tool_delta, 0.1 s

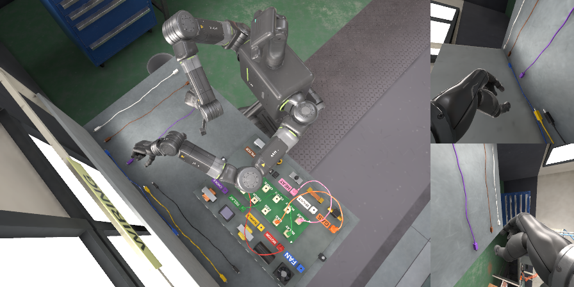R -88 1025 579, 20 77 61, -95 0 31, 16, tips 15 25 124, 15 69 125, 6 43 74, -10 40 66, -21 39 59. L -314 1026 286, -40 77 -49, 77 0 -63, 16, tips 15 -25 124, 15 -69 125, 6 -43 74, -10 -40 66, -22 -39 60. Base. Camera 1169, -1 94 33, 100 1 0

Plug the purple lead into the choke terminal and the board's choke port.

R483499538517488519499t500500500i500500500m500500500l499500500 L502456522505488505499t500500500i500500500m500500500r500500500l500500500 B500500500
